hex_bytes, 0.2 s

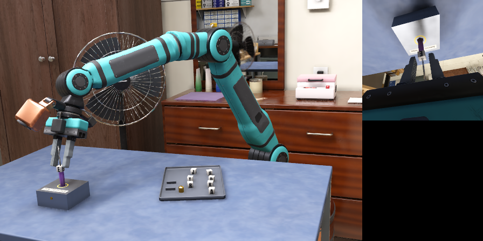R -346 358 1113, -17 90 -40, 92 0 -39, 28. Base. Camera 470, -1 22 97, 100 5 0

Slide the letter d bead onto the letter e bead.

8FE86373F800800800BF4800800800
